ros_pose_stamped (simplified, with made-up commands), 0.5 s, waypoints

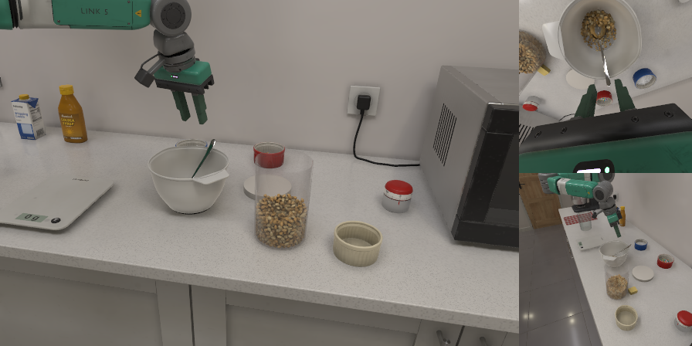R 385 -68 207, 9 30 -95, -96 27 0, 34. Base. Camera 664 -839 471, -15 89 -44, 98 18 3
pose: {position: {x: 0.3854, y: -0.0675, z: 0.2074}, orientation: {x: -0.595, y: 0.788, z: 0.094, w: 0.125}}
gripper: {position: 0.0335}
base: {forward: 0.0000, left: 0.0000, turn_left: 0.000}

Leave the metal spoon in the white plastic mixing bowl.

finished: true
